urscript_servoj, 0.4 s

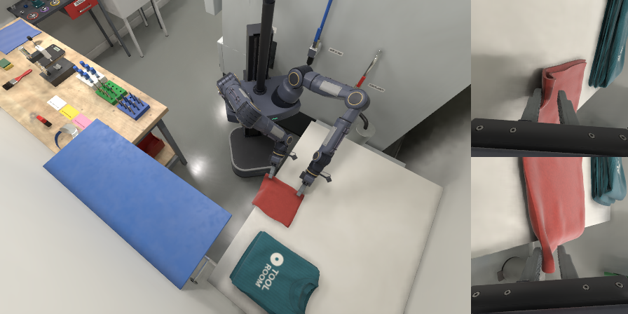R joints -19 72 18 99 69 -74 -118, 529 -25 895, 68 -38 -63, 47 -43 77, 25. L joints 27 64 30 87 -36 2 57, 649 106 894, 57 -51 -64, 48 -43 77, 25. Torso joints 591. Base. Camera 923 -243 2055, -42 2 -91, 13 99 -3
servoj([-0.3280, 1.2506, 0.3147, 1.7354, 1.2078, -1.2991, -2.0586]) # right
rq_move(198) # right
servoj([0.4634, 1.1240, 0.5318, 1.5260, -0.6245, 0.0293, 0.9981]) # left
rq_move(197) # left
set_torso([0.591])
set_base([0.000, 0.000, 0.0000])

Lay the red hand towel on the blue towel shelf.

servoj([-0.3794, 1.2043, 0.3478, 1.8011, 1.2476, -1.3390, -2.0506]) # right
rq_move(177) # right
servoj([0.4685, 1.0072, 0.4844, 1.6641, -0.5799, -0.0559, 1.0305]) # left
rq_move(177) # left
set_base([0.000, 0.000, 0.0005])
